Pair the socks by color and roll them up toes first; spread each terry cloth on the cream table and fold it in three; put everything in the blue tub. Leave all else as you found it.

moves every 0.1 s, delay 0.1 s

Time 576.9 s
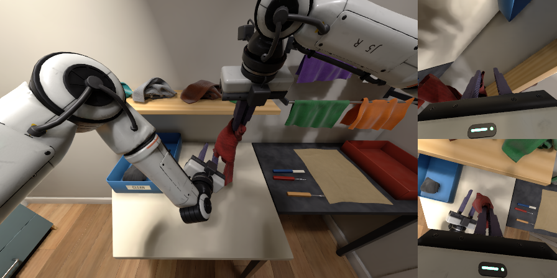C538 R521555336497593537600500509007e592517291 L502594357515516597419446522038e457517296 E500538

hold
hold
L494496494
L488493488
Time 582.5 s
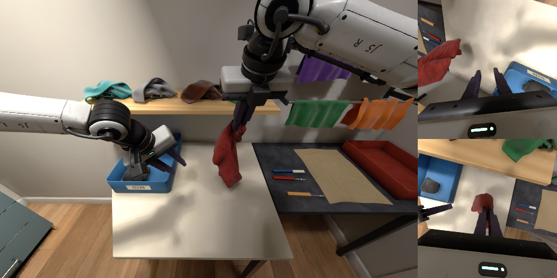C538 R521555336497593537600500509007e592517291 L474593331529589535417541462038e390510276 E500538

hold
hold
hold
hold
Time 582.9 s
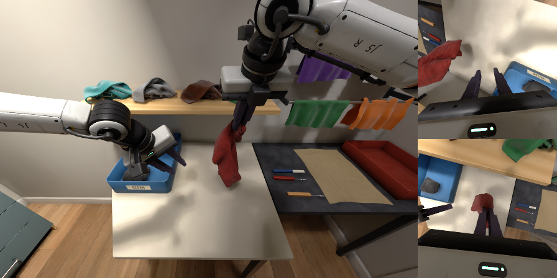C538 R521555336497593537600500509007e592517291 L474593331529589535417541462038e390510276 E500538

hold
hold
hold
hold
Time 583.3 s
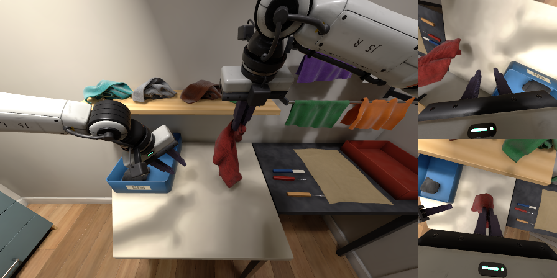C538 R521555336497593537600500509007e592517291 L474593331529589535417541462038e390510276 E500538

hold
hold
hold
hold
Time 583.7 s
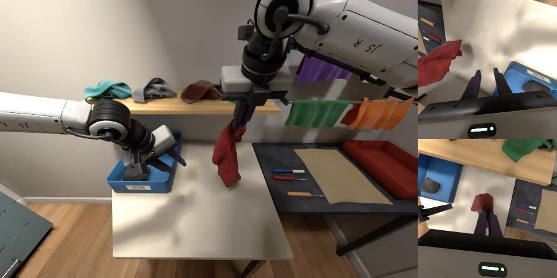C538 R521555336497593537600500509007e592517291 L474593331529589535417541462038e390510276 E500538

hold
hold
hold
hold
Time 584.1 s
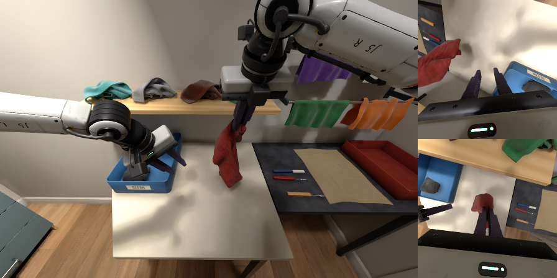C538 R521555336497593537600500509007e592517291 L474593331529589535417541462038e390510276 E500538

hold
hold
hold
hold
R497503494 L496499499499498500500
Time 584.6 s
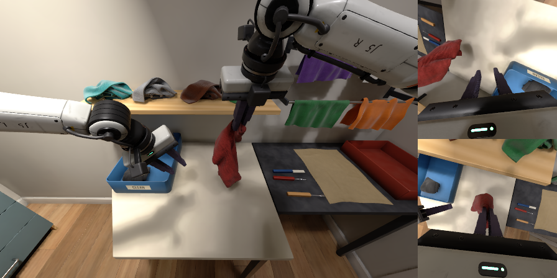C538 R521555336497593537600500509007e592517291 L474593331529589535417541462038e390510276 E500538

R493507487500501500500 L492498497498495500500
R489511481500502500500 L487497494497492500500e497494493
R486514477500503500500 L484497493496490500500
R486515477500504500500 L484497492496489500500
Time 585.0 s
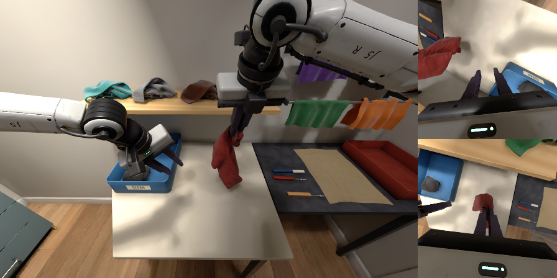C538 R518558331497593537600500507007e591517291 L470592330526590534420540455038e389508274 E500538

R486516479500504500500 L483498492496488501500
R486517481499503500500 L483498492496488501500
R487516484499503500500 L484499491495489500500
R488516487500503500500 L484500491495488500500
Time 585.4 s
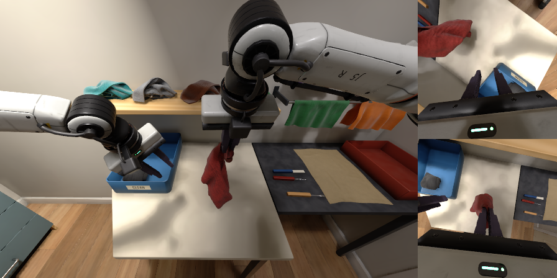C538 R512565322500593537600500502007e586518294 L463591326520592533430537439038e386507270 E500538

R488516490500504500500 L483500491496487500500
R487517492500504501500 L483501489495486500500e488509492
R486517492500504501500 L482502487495485499500
R487517494500504500500 L483502488495485499500
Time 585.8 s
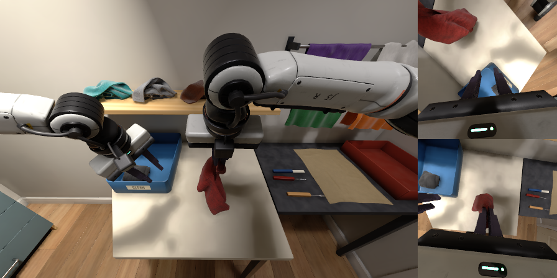C538 R506573317502593537600500496007e580520296 L455591322514594530443532424038e382509267 E500538

R489517495500504500500 L485501489495485499500
R494519498500504500500 L489502490495486499500
R498520502500503500500 L493503493495488500500
R500521508 L496503494496490501500
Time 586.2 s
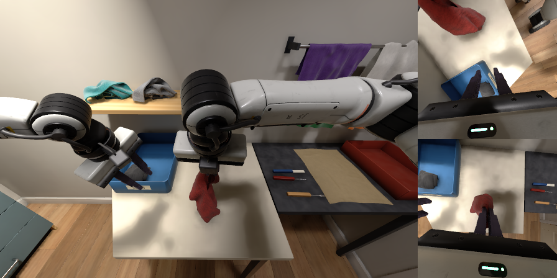C538 R502581315504593537599500490007e574523298 L449592317510596525463527411038e379511263 E500538

R502522514 L498503495497492501500
R503523519 L498502496498492501500
R503524521 L498502497498492500500
R503523521 L499501498499494500500
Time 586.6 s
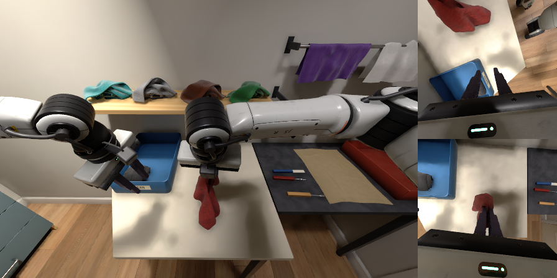C538 R502591320505593537599500488007e574528299 L447593314505597522476522406038e380510264 E500538

R503522519 L500500499499497500500
R504522518 L500500500499499500500
R504522519 L500500500
R503522519
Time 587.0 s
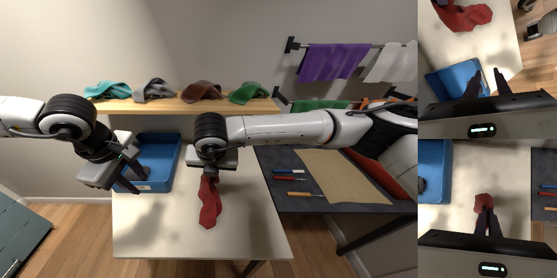C538 R504601329505593537599500488007e576534299 L447593314504598520482521404038e380510265 E500538

R504522518
R504522518
R504521519
R504521519
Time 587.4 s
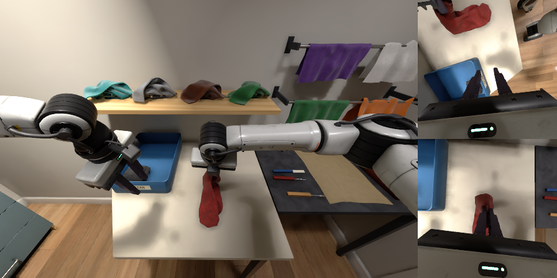C538 R506611337505593537599500488007e576540299 L447593314504598520482520404038e380510265 E500538

R504520520e498508500
R504520520e498506500
R504520520
R504520519
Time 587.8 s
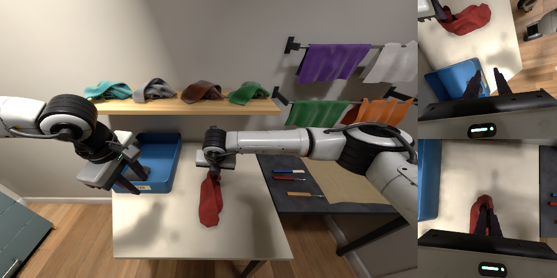C538 R507620346505593537599500488007e575544300 L447594314504598520482520404038e380510265 E500538

R503519520
R504519521
R504519521
R503515517
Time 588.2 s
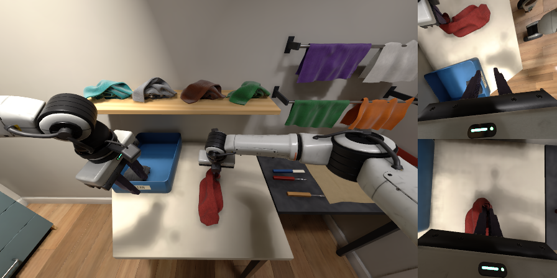C538 R509629355505593537599500488007e573549300 L447593314504598520482521404038e381510265 E500538

R502510511
R502504506
R501502502
hold
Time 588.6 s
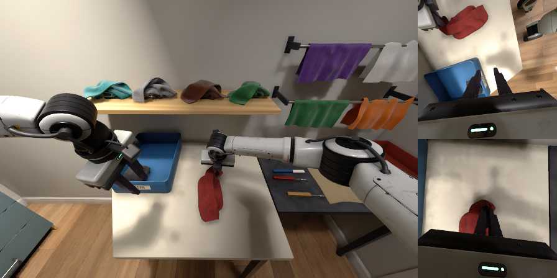C538 R510634361504593537599500488007e570551299 L447593314504598520482520404038e380510265 E500538

hold
R500501500500500500523
R500502500
hold
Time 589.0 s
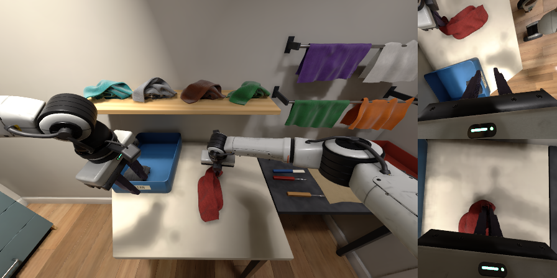C538 R510634361504593537599500489007e570552299 L447593314504598520482520404038e380510265 E500538

R500502500
hold
hold
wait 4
R499493498
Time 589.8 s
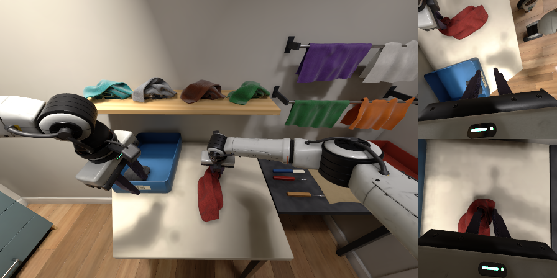C538 R510635361504593537599500488030e570552299 L447593314504598520482520404038e380510265 E500538

R498485495
R499477492
R500472490
R500470489501499500500
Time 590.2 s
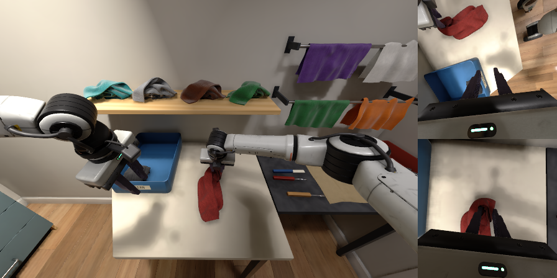C538 R510629359504593537599500489030e572549300 L447593314504598520482520404038e380510265 E500538

R501471488502497500500
R504473487504494500500
R508474487505492500500
R512475487505492500500
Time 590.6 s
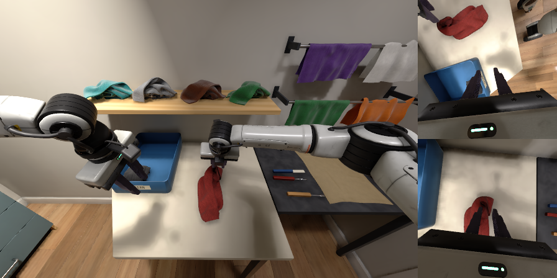C538 R511616353502591541600500494030e579542299 L447593314504598520482520404038e381510265 E500538

R516476486505492500500
R519477485505491500500
R521479485505492500500e535487484
R519484488504494500500e529489485
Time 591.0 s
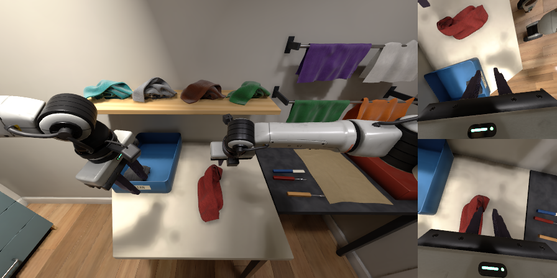C538 R517605347496587549600501507030e592537294 L447593314504598520482520404038e380510265 E500538

R515489491503495500500
R508495495
hold
hold
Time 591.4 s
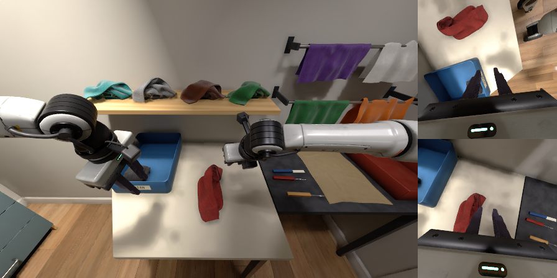C538 R524600343492584553599501514030e602534289 L447594314504598520482520404038e380510265 E500538

hold
hold
R509499500500498500500 L506504501500499501504
R519498499500495500500 L513508502499498501500e515493515
